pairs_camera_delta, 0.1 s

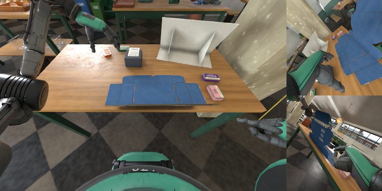R 403 134 372, -47 10 88, -56 -80 -21, 0, tips 33 78 95, 29 110 121, 5 40 64, -10 37 58, -22 37 55. L -176 -219 445, 9 57 82, -99 11 4, 96, tips 15 11 123, 21 -106 124, 4 -106 125, -13 -103 122, -27 -101 104. Base. Head 0 46. Camera 1262, 0 -58 -81

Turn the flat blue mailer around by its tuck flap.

R: position x=+0 y=+0 z=+0 thumb thumb_x=+0 thumb_y=+0 thumb_z=+0 index index_x=+0 index_y=+0 index_z=+0 middle middle_x=+0 middle_y=+0 middle_z=+0 ring ring_x=+0 ring_y=+0 ring_z=+0 little little_x=+0 little_y=+0 little_z=+0 | L: position x=+0 y=+5 z=-11 rotation rx=+0.2 ry=+1.0 rz=+2.3 grip=-7 thumb thumb_x=+0 thumb_y=-8 thumb_z=+1 index index_x=+0 index_y=+9 index_z=+1 middle middle_x=+0 middle_y=+8 middle_z=+0 ring ring_x=+0 ring_y=+7 ring_z=+0 little little_x=+0 little_y=+5 little_z=+3 | base forward=+0 left=+0 turn_left=+0.0
